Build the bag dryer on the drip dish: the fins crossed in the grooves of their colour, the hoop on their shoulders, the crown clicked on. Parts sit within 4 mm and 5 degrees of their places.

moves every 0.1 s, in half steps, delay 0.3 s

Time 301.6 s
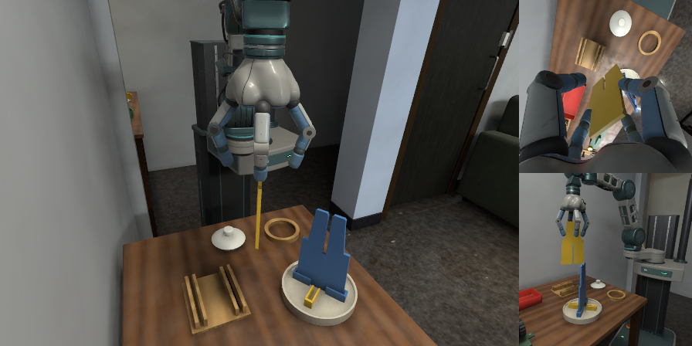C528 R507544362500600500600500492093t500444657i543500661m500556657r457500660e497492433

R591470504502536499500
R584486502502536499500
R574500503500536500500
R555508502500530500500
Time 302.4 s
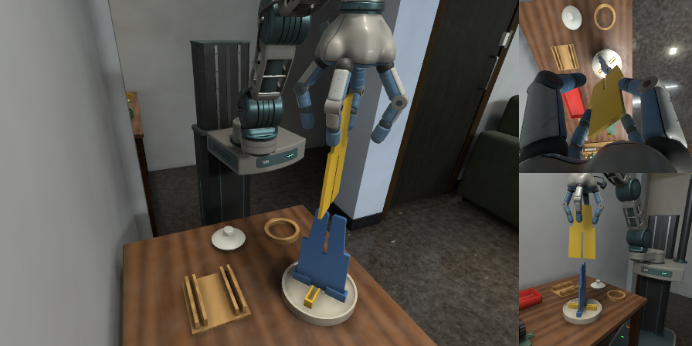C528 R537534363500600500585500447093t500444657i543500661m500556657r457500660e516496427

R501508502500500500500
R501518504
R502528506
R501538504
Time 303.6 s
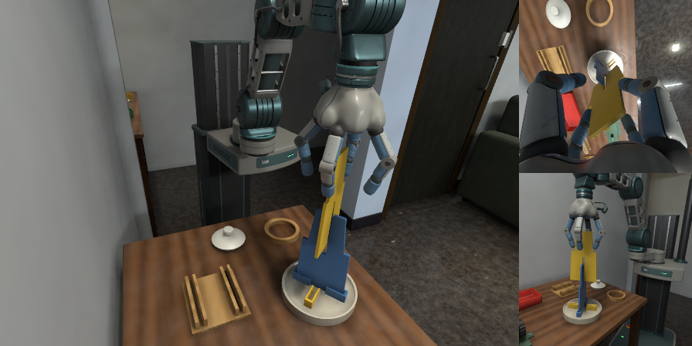C528 R538560364500600500584500446093t500444657i543500661m500556657r457500660e513493432

R500540500
R499552498
R499560498
R502562499
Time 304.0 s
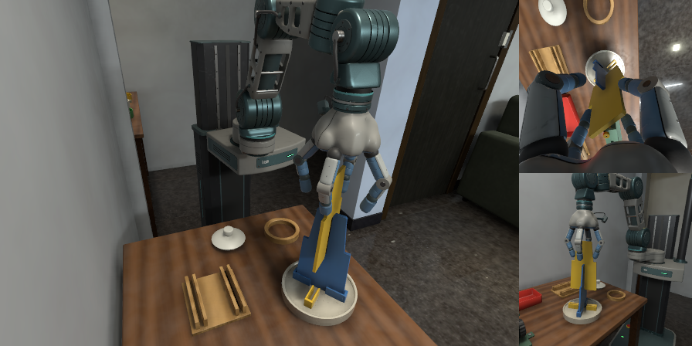C528 R538569364500600500584500446093t500444657i543500661m500556657r457500660e513493431

R502554499
R500544500
R498536501
R500530500
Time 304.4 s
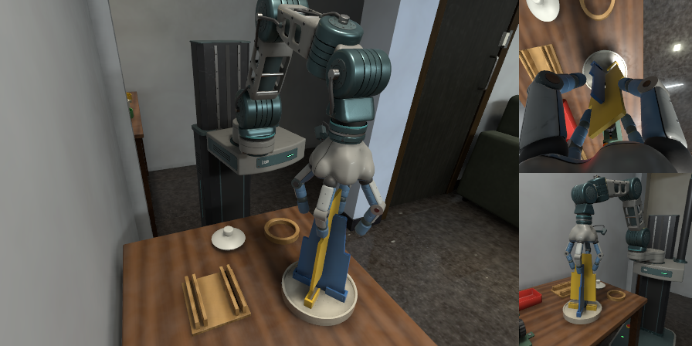C528 R538581364500600500584500446093t500444657i543500661m500556657r457500660e514495428

R500524500
R501520502
R501512502
R501506502
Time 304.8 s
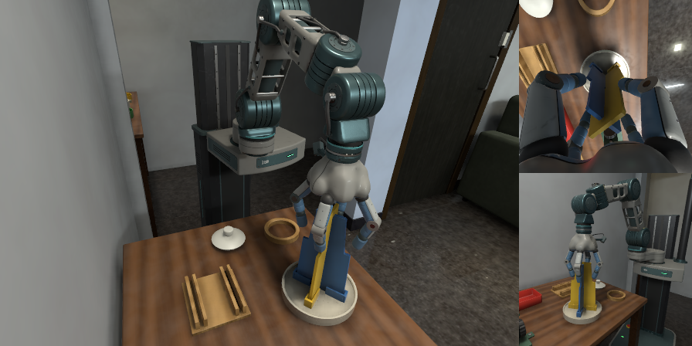C528 R538588364500600500584500446093t500444657i543500661m500556657r457500660e515496426

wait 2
R501502502i495500499r506500499
R501500502i499500500r499500500
R501498502t500498500i502500500m500502500r498500500
R500490500t500495500i505500500m500505500r496500500
R500470500t500489500i515500498m500511500r486500498
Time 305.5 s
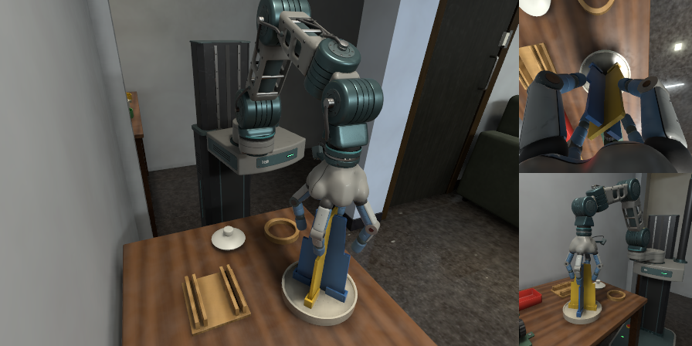C528 R538589364500600500584500446093t500444657i543500661m500556657r455500660e515496426

R500448500t500479500i532500496m500521500r470500496
R500426500t500485500i527500497m500516500r475500497
R499418502t500494500i516500498m500507500r485500498
R495428518t500503500m500499500r496500500
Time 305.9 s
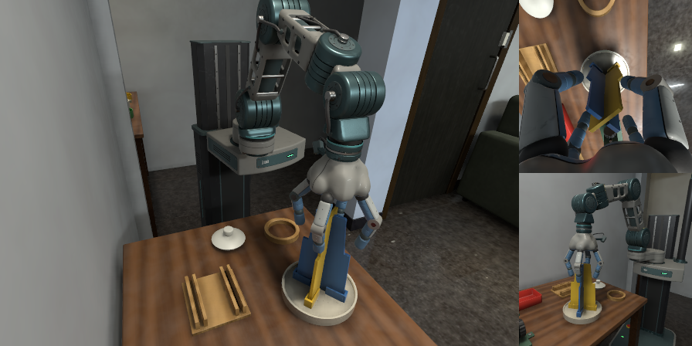C528 R538583364500600500584500446115t500432657i557500660m500566658r441500659e514495428

R488446537t500503500
R482466564
R474484587
R470506599
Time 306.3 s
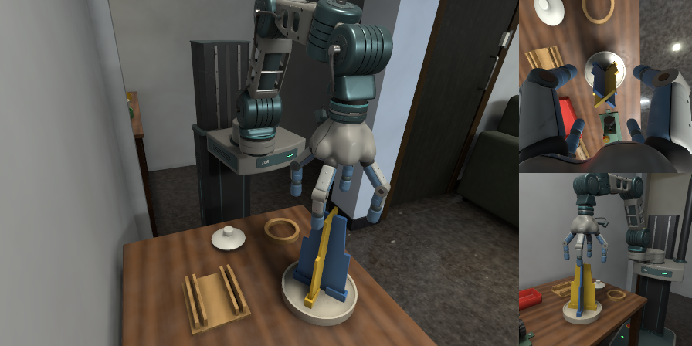C528 R537568368500600500584500446127t500427657i573500658m500573658r427500658e512492435

R469524597i499500500
R470544593
R472558586
R473570577
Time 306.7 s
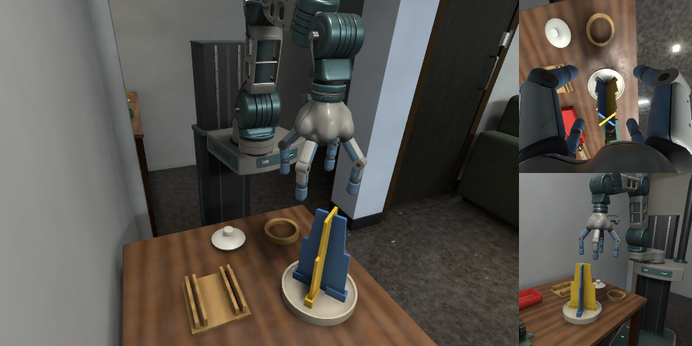C528 R531569387500600499584499446126t500427657i573500658m500573658r427500658e504487452

R475580570
R478588559
R482590550
R486580536e487498471
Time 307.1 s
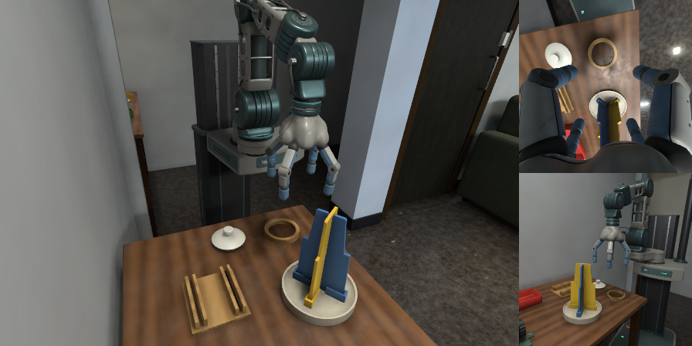C528 R526583404500600500584500446126t500427657i572500658m500573658r427500658e499486463

R491568526e470498451
R489562520e472502444
R491570517e495508441
R495582516e519516433
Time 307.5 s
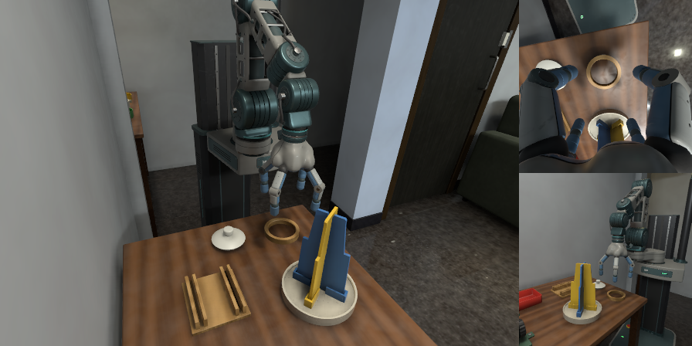C528 R523601412499600500584500446126t500427657i572500658m500573658r427500658e496486458

R497574509e528520441
R499552504e521520458
R501528502
hold
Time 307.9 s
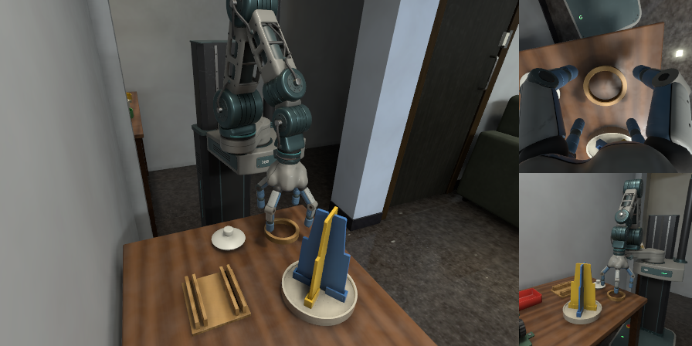C528 R521617415499600500584501446126t500427657i572500658m500573658r427500658e499489444

hold
hold
hold
R499512498
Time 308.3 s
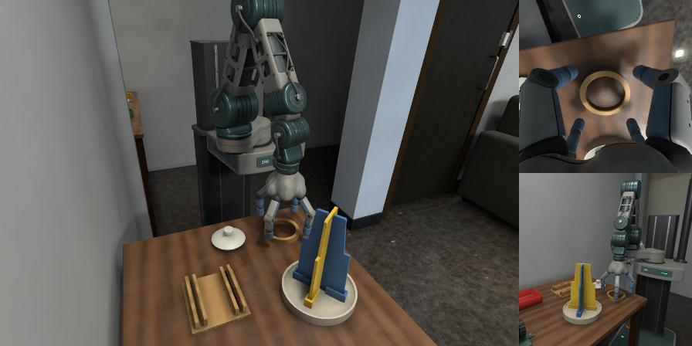C528 R522620416500600500584500446126t500427657i572500658m500573658r427500658e501491441

R498524499
R498528501e511516480
R500524500e508516485
R498514501
hold
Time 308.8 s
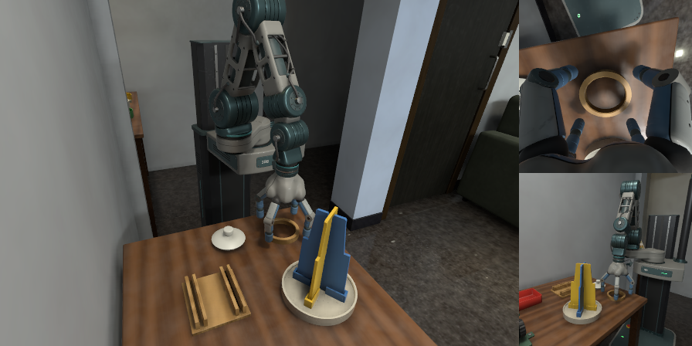C528 R521623415500600500584500446126t500427657i572500658m500573658r427500658e503493438

hold
hold
Rt500512500i489500500m500489500r511500500
hold
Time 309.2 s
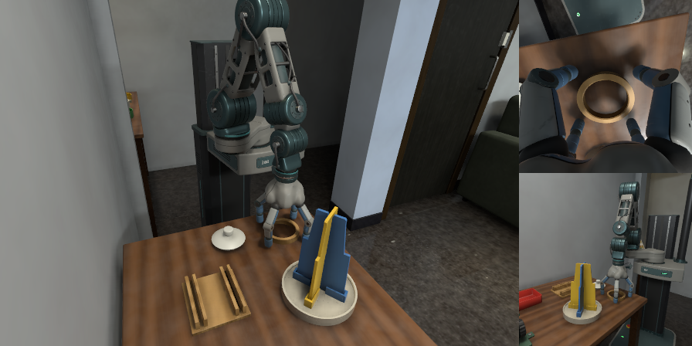C528 R521626415500600500584500446126t500427657i572500658m500573658r427500658e503494437

Rt500512500i489500500m500489500r511500500
Rt500512500i489500500m500489500r511500500
Rt500505500i489500500m500489500r511500500
Rt500505500i495500500m500495500r504500500
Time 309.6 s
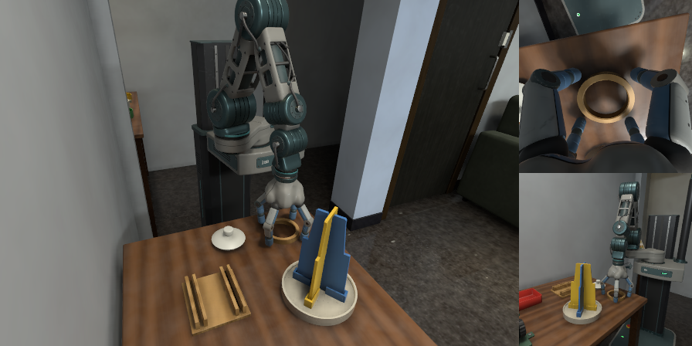C528 R521626415500600500584500446107t500438657i564500658m500564658r436500658e503494437

Rt500501500i499500500m500499500
Rt500512499i484500498m500484498r515500498
Rt500521496i468500493m500468493r531500493
Rt500528493i458500488m500457488r541500488
R500492500m500458488
R500478500e479492519
R502454499e457484538
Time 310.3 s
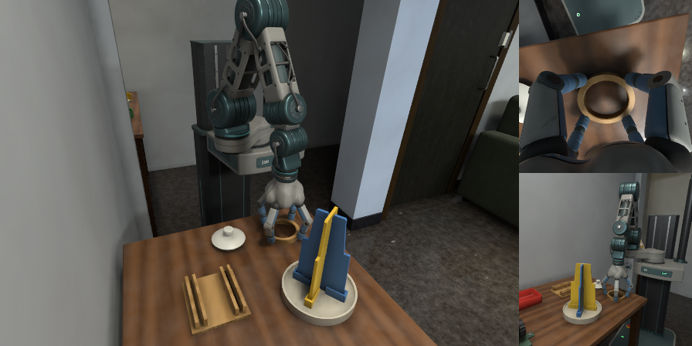C528 R521626415500600500584500446092t500446657i556500658m500557658r444500658e503494437

R503426497e438478557
R505406494e433476562
R507398489e440478558
R511396482
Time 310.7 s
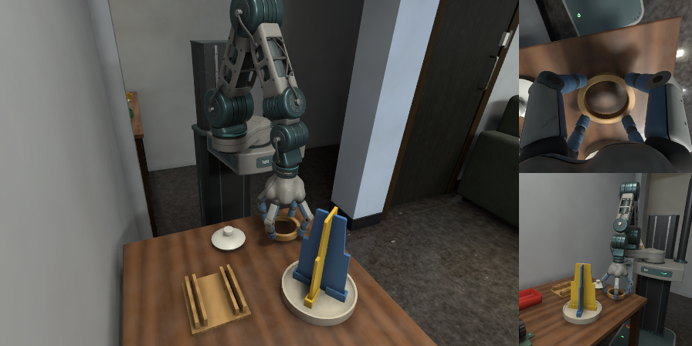C528 R521619415500600500584500446092t500446657i556500658m500557658r445500658e495491445

R515396474
R519398467
R523402458
R525408446
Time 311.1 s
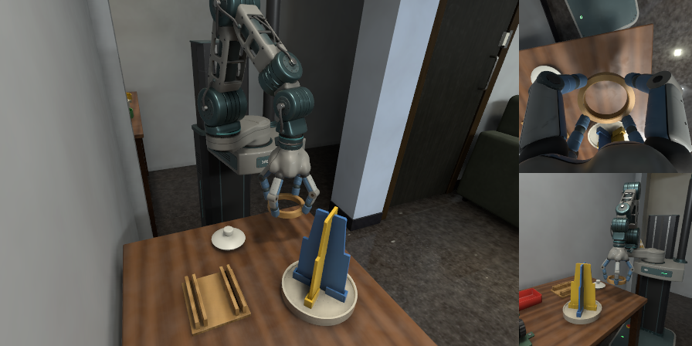C528 R523597412500600500584500446092t500446657i556500658m500557658r445500658e484487456

R529416437
R530430426
R531442415
R529458403
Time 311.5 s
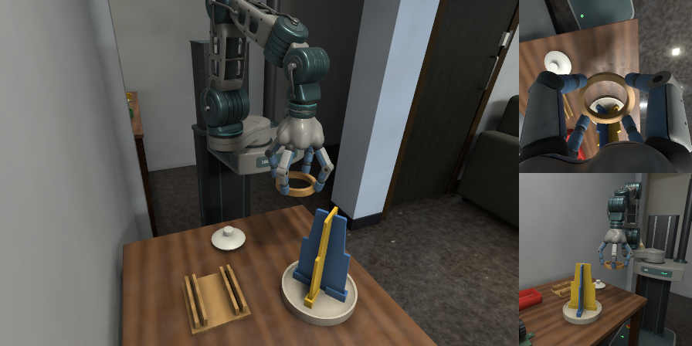C528 R528577403500600500584500446092t500446657i556500658m500557658r445500658e486487455

R529474397
R527492396
R522508399
R515518418
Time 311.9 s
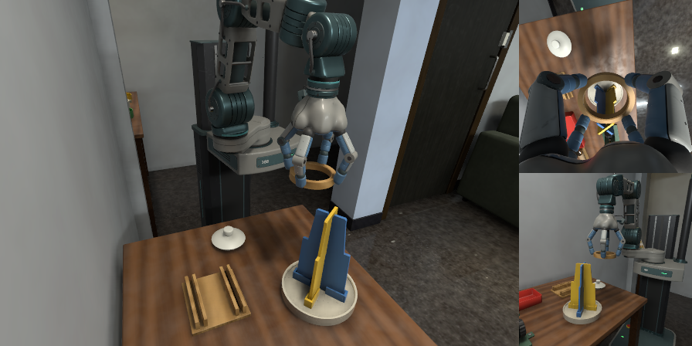C528 R534565385500600501584500446092t500446657i556500658m500557658r445500658e496490442

R510522445
R505518469
hold
hold
